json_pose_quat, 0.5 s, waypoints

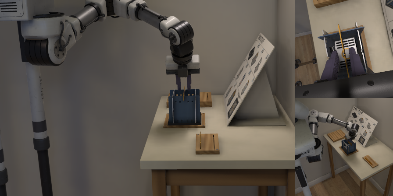R 633 240 127, -5 47 -88, 99 12 1, 22. Base. Camera 893 -1410 495, -23 95 -24, 97 22 -5
{"arm": {"position": [0.633, 0.240, 0.127], "rotation": [0.180, -0.642, -0.726, -0.165], "gripper": 0.022}, "base": [0.000, 0.000, 0.000]}

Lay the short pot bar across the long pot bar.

{"arm": {"position": [0.658, 0.157, 0.140]}}
